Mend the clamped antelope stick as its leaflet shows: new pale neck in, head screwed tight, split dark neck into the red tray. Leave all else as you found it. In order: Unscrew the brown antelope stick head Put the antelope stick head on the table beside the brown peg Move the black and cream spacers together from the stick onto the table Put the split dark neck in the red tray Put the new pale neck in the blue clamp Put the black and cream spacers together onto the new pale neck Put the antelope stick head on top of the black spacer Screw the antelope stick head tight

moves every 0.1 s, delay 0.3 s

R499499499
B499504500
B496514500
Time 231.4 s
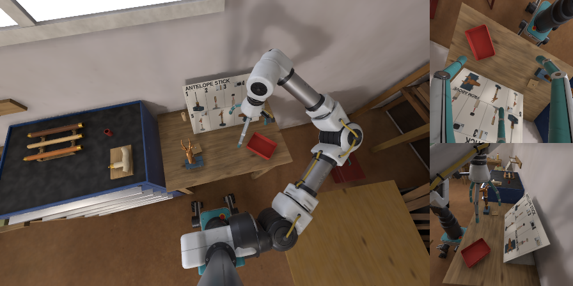C569 R533661333500600500402500482175t500404700i583548700m417548700e607627306

B493529500
B490543500
B487553500
B485559500
B484560500
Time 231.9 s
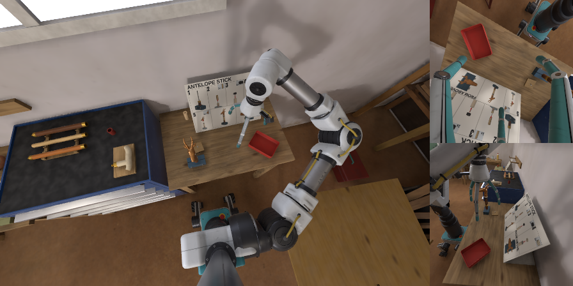C569 R529661332499600500402499482175t500404700i583548700m417548700e604627307

B485558500
B487552500
B489543500
B492531501
B495517501
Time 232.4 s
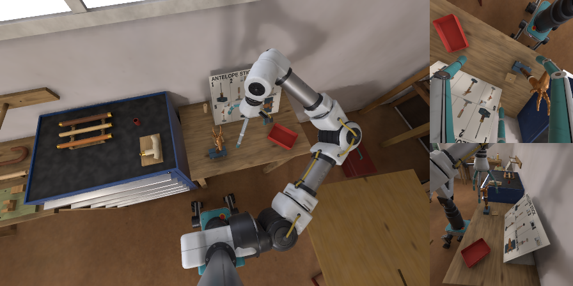C569 R533661333500600500402500482175t500404700i583548700m417548700e608627307

hold
hold
hold
hold
hold
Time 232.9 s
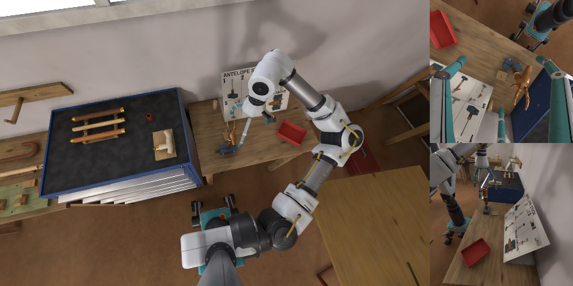C569 R535661334500600500402500482175t500404700i583548700m417548700e611628306

hold
hold
R498498498
hold
hold
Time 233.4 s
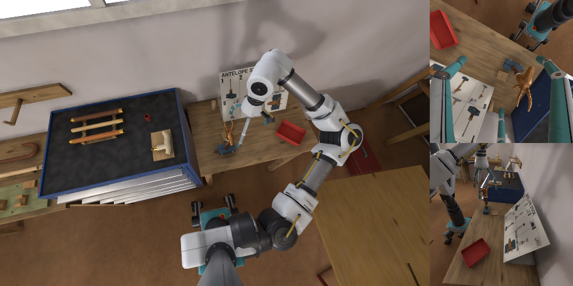C569 R533661333500600500402500482175t500404700i583548700m417548700e607627306

R496493498500498500500t500505500i495497500m505497500
R492486497500495500500t500511500i491495500m509495500
R487473492500489500500t500512500i490494500m510494500
R483463487500484500500t500511500i491495500m509495500e490465494
R485459480501480500500t500511500i490495500m510495500e492460489
R488462474501478500500t500511500i491495500m509495500e497463485
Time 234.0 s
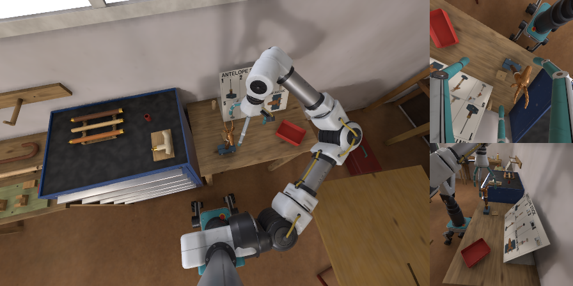C569 R530655332500600499403500474155t500416700i573542700m427542700e605625307

R492473470500477500500t500511500i491494500m509494500e501473485
R494483470500477500500t500511500i491494500m509494500e505477483
R495494472500479500500t500510500i491495500m509495500e508484484
R496501476500482500500t500508500i490495500m510495500e509488485
R497506482499487500500t500501500i499500500m501500500e508494489
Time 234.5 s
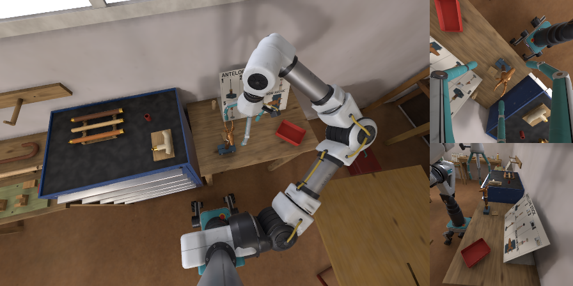C569 R526643323500600500415500447123t500433700i559534700m441534700e603610301

R497507489499491500500t500503500i496498500m504498500e507497492
Rt500499500i501501500m499501500
hold
R499499498
R499499498m499500500
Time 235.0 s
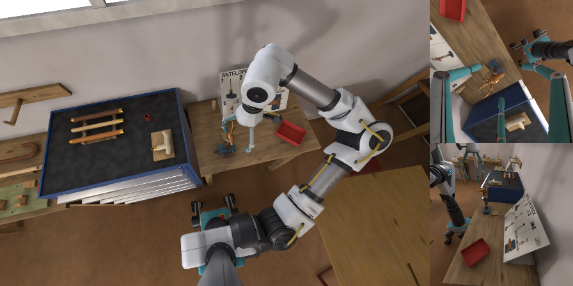C569 R525645316500600500427500431107t500440700i552530700m448530700e605605297

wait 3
R498499498
R497498498
hold
R498498498
hold
hold
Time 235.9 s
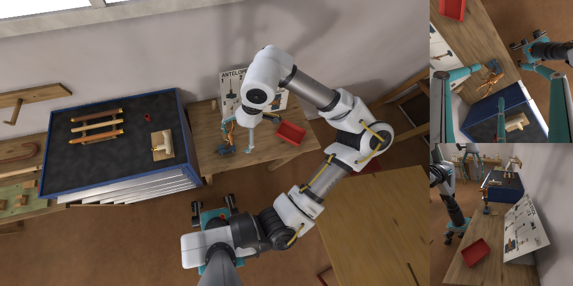C569 R525645315500600499428500431109t500439700i553531700m447531700e605605297

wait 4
R500504499
R500511499
R500523499
R500535500
R500545499
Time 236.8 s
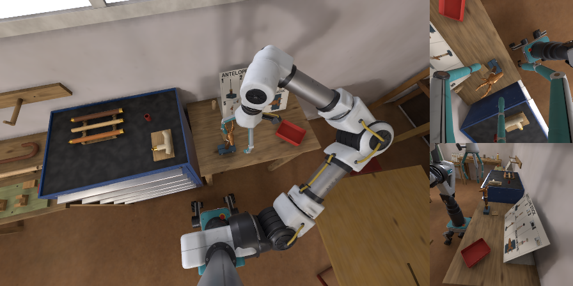C569 R525647315500600500428500431109t500439700i553531700m447531700e605606297

R499549499
R499546499
R499538498e510516500
R499527498
R500517498
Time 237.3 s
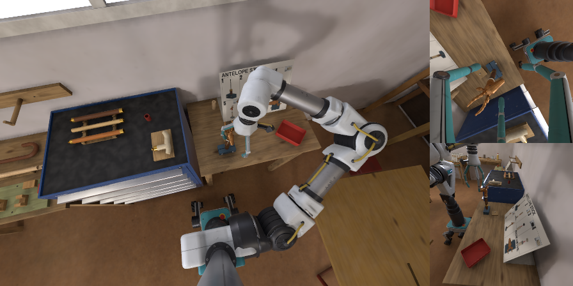C569 R525667315500600499428500431109t500439700i553531700m447531700e609614299

R506508495
R513503492
R519500492
R522499495
R525499502
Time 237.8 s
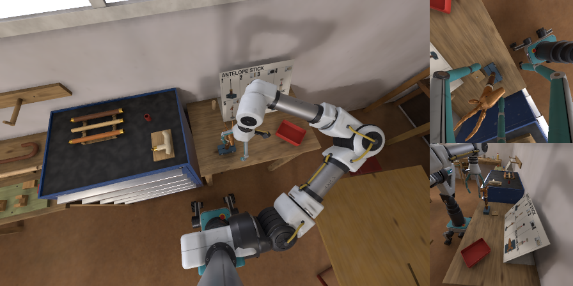C569 R527673314500600499428500431109t500439700i553531700m447531700e612617297

R529499510
R528498522
R522498534
R507499542m501497500e495501506
R490499543
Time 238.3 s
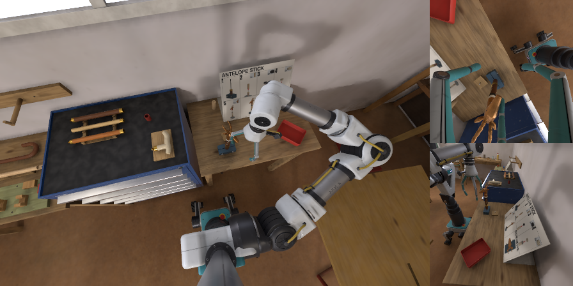C569 R538673317500600500428499431111t500439700i553531700m446532700e620622292

R472499534
R459499521
R454499502m498500499
R456498484m498501499
R468498467m498502500
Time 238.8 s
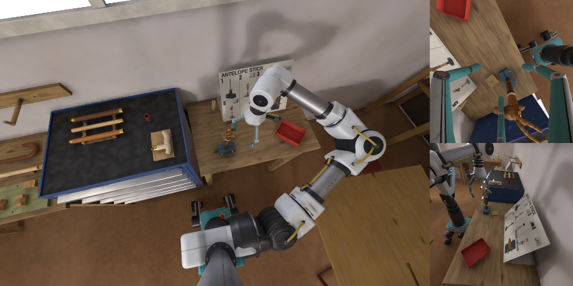C569 R534673333500600499428499431108t500439700i553531700m448528700e612621299

R483498457m498503500e502494496
R503498454m499504500
R520498458
R535499472
R543499488m502501500
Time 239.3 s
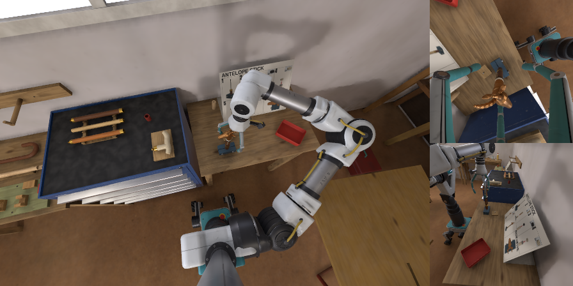C569 R523673321500600500428500431111t500439700i553531700m445530699e608616301

R542499508m503500500
R536499523
R520499537e508507495
R504499544m502497501
R484498541m500497501
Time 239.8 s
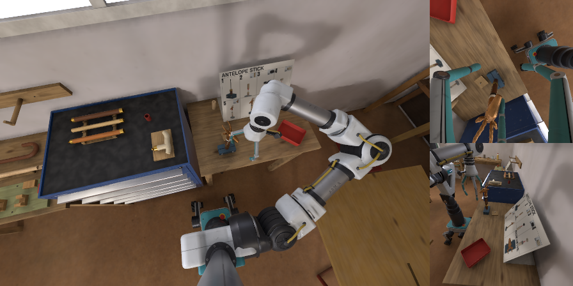C569 R539673318500600500428499431111t500439700i553531700m446534699e620623292

R468499532m499497501
R457499515m497499500
R453499497
R460498478m497501499
R470498464m498502499
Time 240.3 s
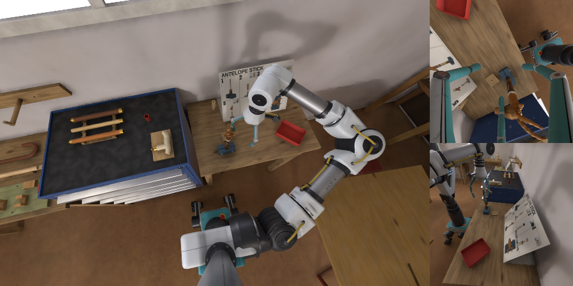C569 R533673333500600499428499431108t500439700i553531700m449529700e611620299

R489498456e506495493
R507498454m499503500
R526498462m500503500
R538499474m502503500
R543499494
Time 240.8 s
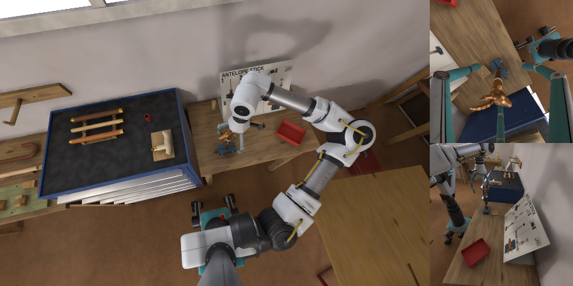C569 R524672318500600500427500431111t500439700i553531700m444530699e608616301

R542499512m503500500
R531499529
R518499540m503497501
R497499543m502496501e490497511
R480499540
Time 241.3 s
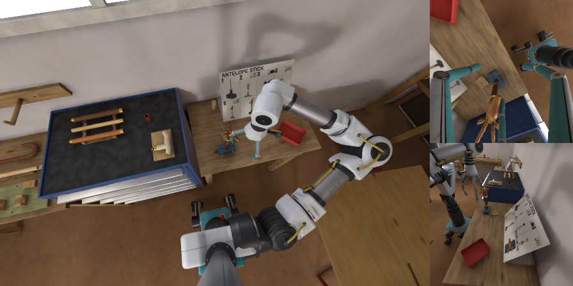C569 R539672319499600500428499431111t500439700i553531700m447534699e621623292

R464499527m498498500
R455499511m497499500
R455498491m496500500
R461498474m496502499
R476498461
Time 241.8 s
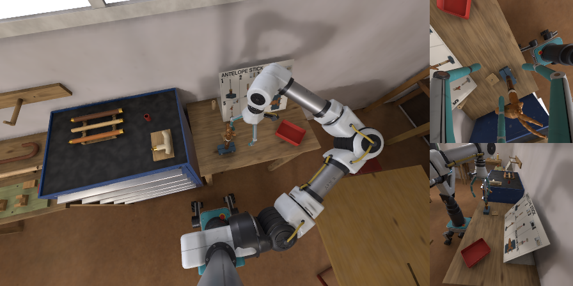C569 R531673333500600499428499431107t500439700i553531700m449528700e610620300

R493499454m498503499
R513498456m500503500e524502481
R529498464m501503500
R540498481m502502500
R544499498m503501500
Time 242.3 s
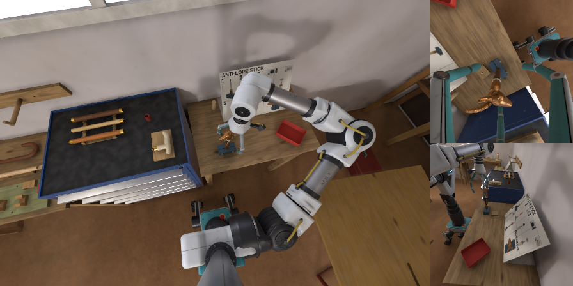C569 R524672319500600500427500431111t500439700i553531700m444530699e609617301

R539499518m504499500
R529499532
R511499542
R493499544m501497501
R474499536e475491523
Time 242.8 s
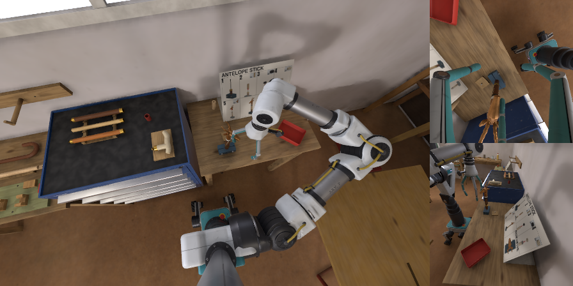C569 R540672320499600500428499431110t500439700i553531700m448533699e620624292

R461499524m498498500e470486524
R455498504m497499500e471488522
R455498487m496501500e475489517
R465498473m497502500
R477498466
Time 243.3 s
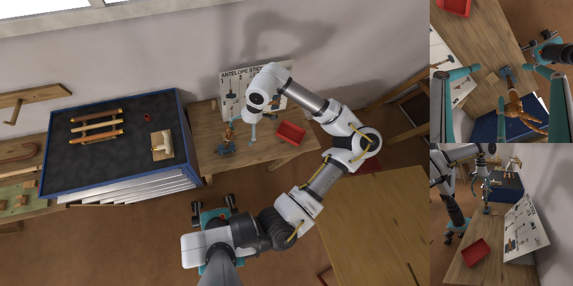C569 R530672333500600499428499431108t500439700i553531700m449528700e610619300

R491498466m499503500
R498499472m499503500
R495499492m500503499
R487499511m501502499
R482499522
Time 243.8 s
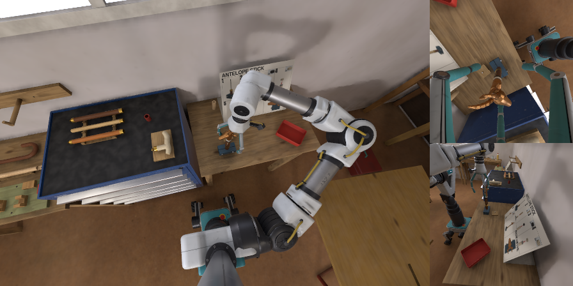C569 R522671321500600500427500431111t500439700i553531700m445530700e606616302

R482500522m501499500
R488499514
hold
hold
hold
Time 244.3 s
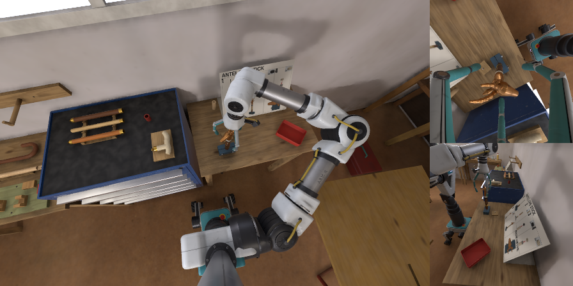C569 R516672327500600499428500431110t500439700i553531700m446531699e600615306

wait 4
R499500499t500505500i496497500m506497501
R499502499500502500500t500511500i491494500m510494501
R499504499500503500500t500511500i490494500m511494500
R499505498500504500500t500511500i490494500m510494500
R500506498501504500500t500512500i490494500m510494500
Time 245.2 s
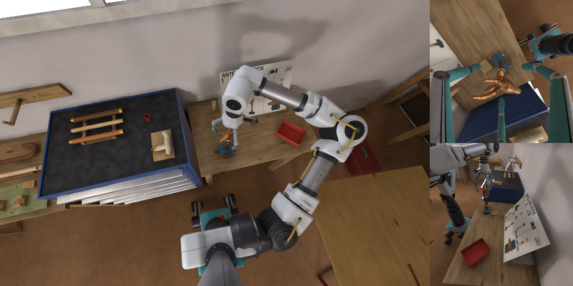C569 R516672328500600500428500431104t500442700i551529700m449530700e600615306

R500506498501504500500t500512500i490494500m510494500
R499506499500504500500t500512500i489494500m510494500
R499506499500504500500t500506500i495497500m505497500
R499505499500503500500t500509498i489494498m511494498
R499504499500503500500t500503500i498499500m502499500
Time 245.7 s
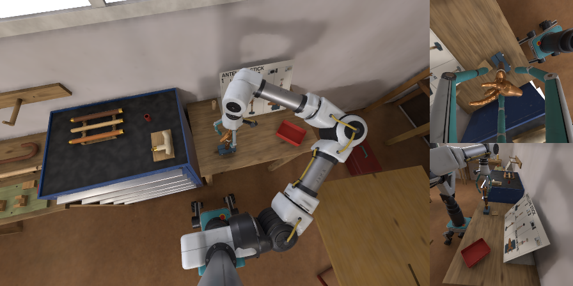C569 R516675328500600500424500435065t500462700i534520700m466520700e601617306

Rt500503499i496498499m504498499
R499501499t500513497i484491496m516491496
Rt500501500i499500500m501499500
hold
hold
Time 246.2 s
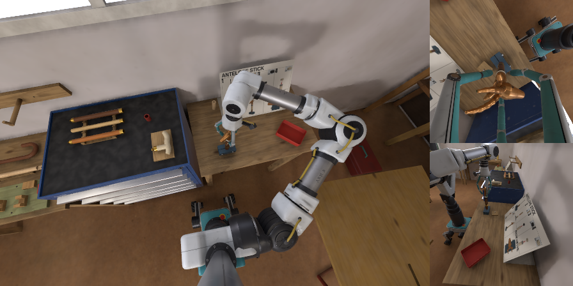C569 R516677328500600500421500439045t500471699i525515699m475515699e601617307

Rt500502501i498499501m502499501
Rt500504500i497498500m503498500
Rt500505500i496497500m504498500
Rt500505500i496497500m504498500
Rt500504500m504498500
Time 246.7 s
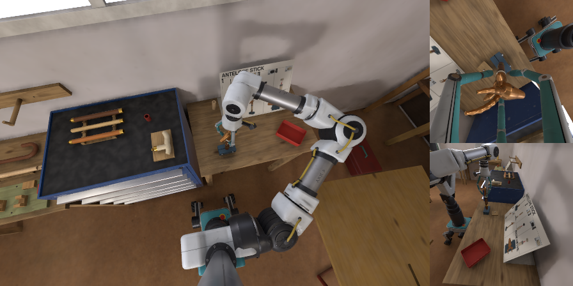C569 R516677328500600500421500439040t500473700i523514699m478513699e601617307

Rt500505500i496498500m504498500
Rt500505500i496498500m504498500
Rt500505500i496498500m504498500
Rt500499500i496498500m504498500
Rt500502499i498499499m501499499
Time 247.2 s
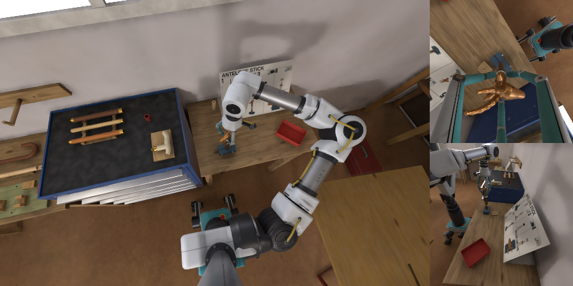C569 R516677328500600500421500439026t500480700i517510699m483510699e601617307

Rt500510497i490494496m510494496
Rt500518494i482489492m518489492
Rt500521493i476486490m524486490
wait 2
R499498498500478500500e502503500
R499498499500456500500i478487490
R499498499500439500500
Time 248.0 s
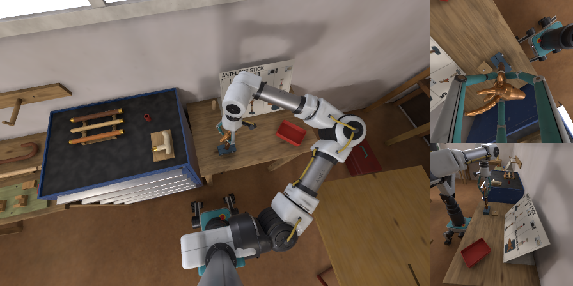C569 R516677328500600500421500439020t500483699i514508699m486508699e601617307

R498498498500435500500e502511504
R498498498501434500500t500516495i483486492m521492492
R498498498501434500500t500513496i486488494m518494494
R499498498500433500500t500515495i484486493m520493493e501511504
R499498498500437500500t500517494i481485491m522491491
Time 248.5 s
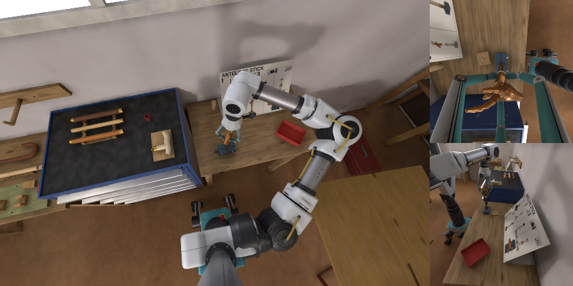C569 R516677328500600500498500400020t500483699i513509699m485507699e600621308

R499497498500456500500t500519493i478484489m524489490
R499496499500477500500
R499496499i476486490m522487491
Rt500518494i474489489m520484491
Rt500514495i477491491m516485492
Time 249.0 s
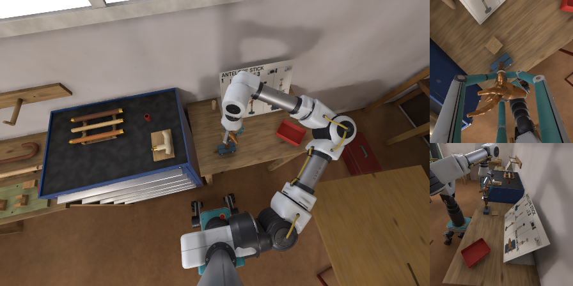C569 R516677328500600500562500422020t500484698i516506699m489511698e600624310

Rt500512496i479492492m514486493
Rt500515495i477490491m517485492
Rt500518494i474488489m521484490
hold
Ri474488489
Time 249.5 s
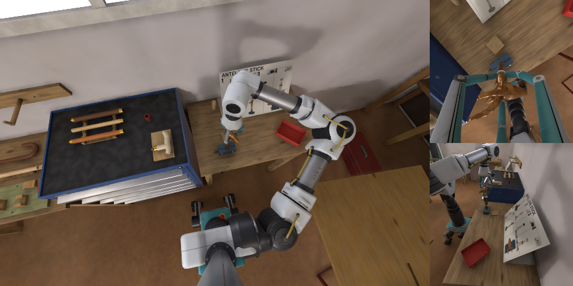C569 R516677328500600500563500422020t500483698i515508699m487509699e600624310

Ri474489489
hold
hold
R499496498
R499494498
R499489498
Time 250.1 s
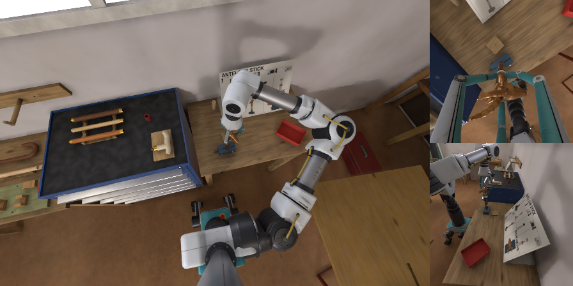C569 R516677328500600500563500422020t500484698i514508699m487509699e600624310

R499486499500499500500
R500484502500494500500i474489489m522483490
R501486506500489500500
R502493512500483500500
R503502517500479500500
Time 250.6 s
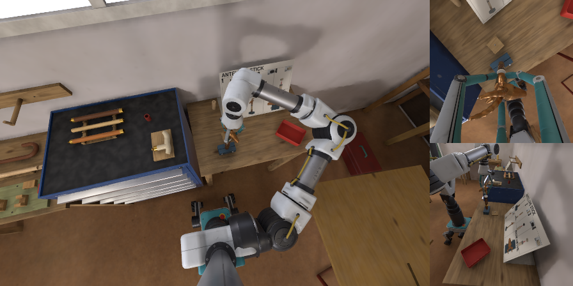C569 R516673329500600500564500423020t500484698i514508699m486509699e599623310

R504509519500477500500t500517495i479484490m527489489
R504513519501477500500i482483491m528491489e502510502
R504515517501477500500e505510500
R503516516501477500500i481483490m529491488
R503518515501477500500
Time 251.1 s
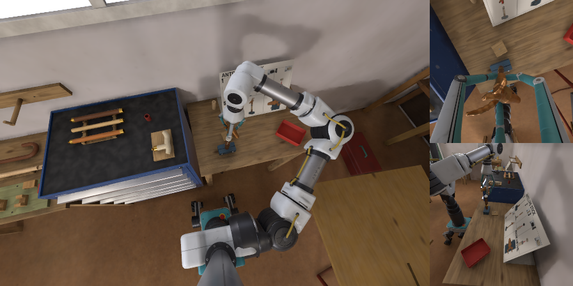C569 R518675336500600499584500445020t500484699i511511698m483506699e599626311

R503519514500477500500
R503520513501477500500i477484490m525488490
R502521511501477500500
R502522509501478500500i474487489m522486490
R501522507500478500500i472489488m520484490
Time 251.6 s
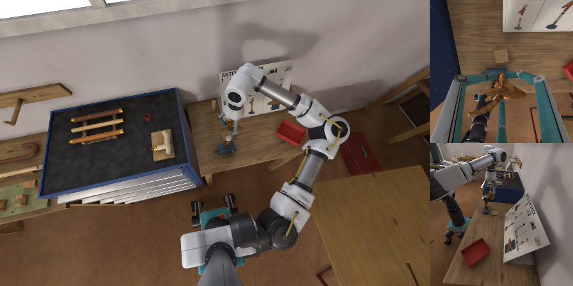C569 R519683343500600500597500477020t500484699i515507699m488510699e600631312

R501523506500477500500
R501523505500477500500i472490488m520483490
R500524504501477500500
R500523503501477500500
R500524502501477500500
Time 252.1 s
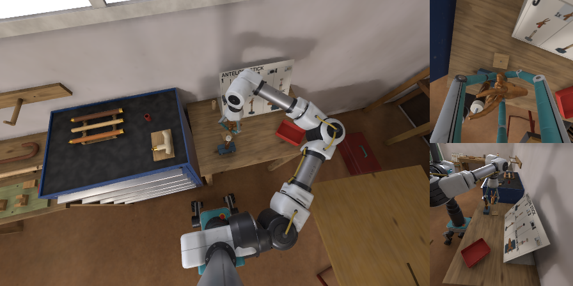C569 R520694347500600500599500512020t500484699i515507699m488510699e601637313

R500523502500477500500i475489490m523485490e502510500
R500523501500478500500
R500522501500479500500
R499519500500482500500i476486490m525486489
R499515499500485500500t500516495i478484490m527489489
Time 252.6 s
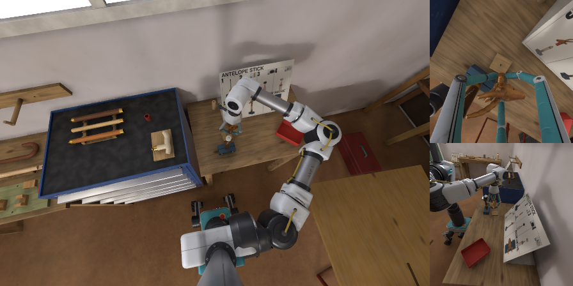C569 R520706348500600500588500547020t500484699i513510698m485507699e602641313

R499511499500489500500
R499508499501491500500
hold
hold
Ri478484490m527490489
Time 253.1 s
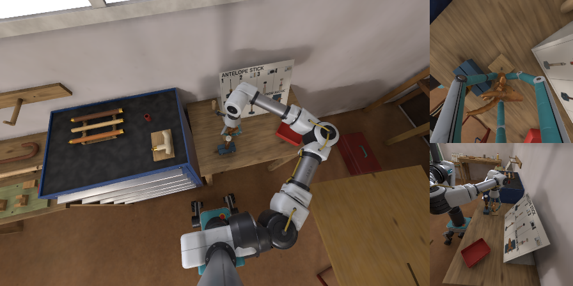C569 R520712349500600500578500563020t500484699i513510698m485507699e602645313

hold
hold
hold
hold
hold
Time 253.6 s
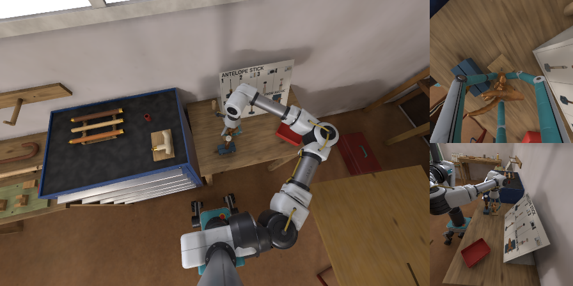C569 R520713349500600500576500565020t500484699i514509699m486509699e602645313

R494499500i475487489m525486489
R490500502i474489489m523485489
R488503503i473490489m522484489
R490505502
R494506501
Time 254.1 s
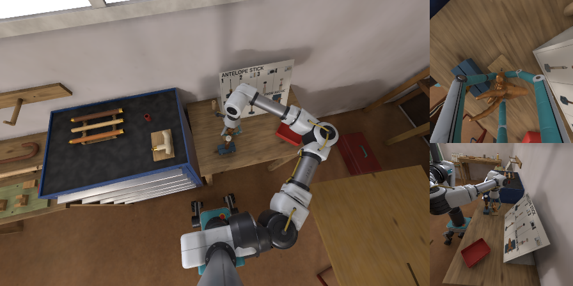C569 R519713349500600500576500565020t500484699i516507699m488511699e601645314

R497504500
R499503499i473490489m523484489
hold
hold
R499499499
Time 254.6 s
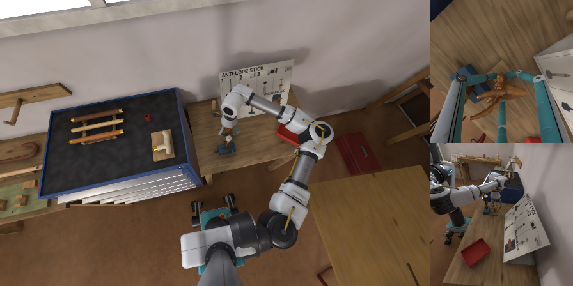C569 R517716350500600500576500565020t500484699i515507699m487510699e599646315

hold
Ri472491489m523484489
hold
hold
R500501499
R500504499t500515495i477485489m526488488
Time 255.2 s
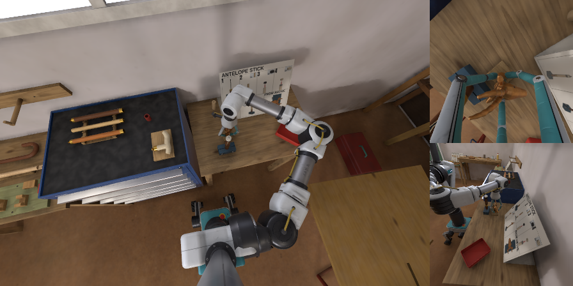C569 R517717350500600500576500565020t500484699i514509699m486509699e599647315

R500507499i479484490m528491489
R499507498
R499504498i479484490m529491489
hold
hold
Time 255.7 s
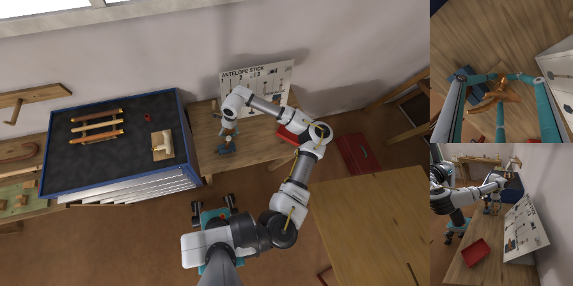C569 R517719350500600500576500565020t500484699i512511699m484507699e599648315

Rt500508498i489492496m515495495
Rt500501500i499500500m500499500
Rt500499500i500501500m499500500
R499497499t500498500i501501500m499500500
R499493499t500498500i501500500m499501500
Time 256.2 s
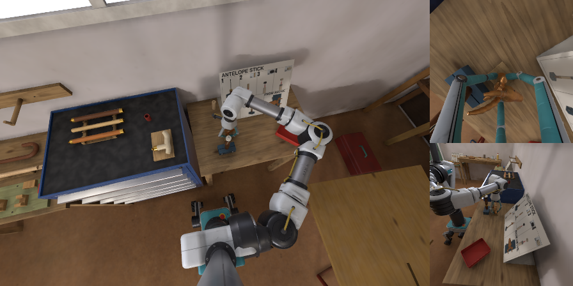C569 R517720350500600500576500565021t500484699i513511699m484507699e599648315

R499485499t500498500i502501500m498501500
R499473499t500492500i508503500m493505500
R499461499t500489500i511504500m491507500e498483500
R499452499i509502500m494505500e497479500
R499448499e496478500
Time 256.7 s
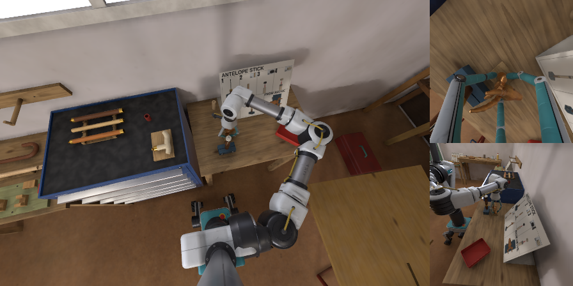C569 R517716350500600500576500565031t500479699i517513699m480510700e599646315

R499447499i502500500e497479499
R499447498499501500500i501500500e496479499
R499448494499507499500e495479499
R499451489500514499500e496479498
R499457480500520499500e500482496
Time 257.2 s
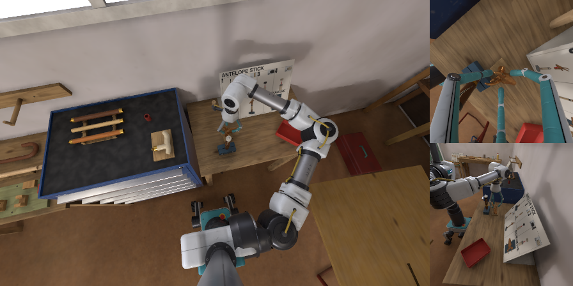C569 R517696350499600500576500565048t500470699i526515699m473515700e597637315

R498462470500522500500e504481493
R498469462500522500500e507476489
R497477457500522500500e510476487
R497491459500522500500
R498505465499520500500
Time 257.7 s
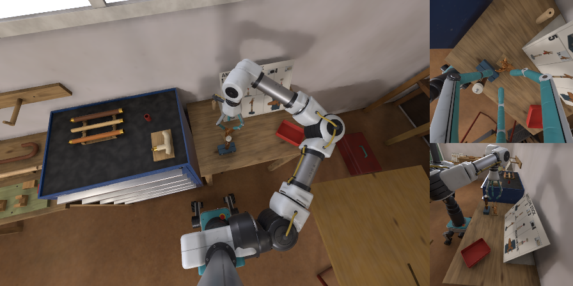C569 R517677342500600500589500545048t500470699i526515699m473515700e597627312

R498520478499513500500
R499527489
R499526495500502500500
R499519498
R499509499
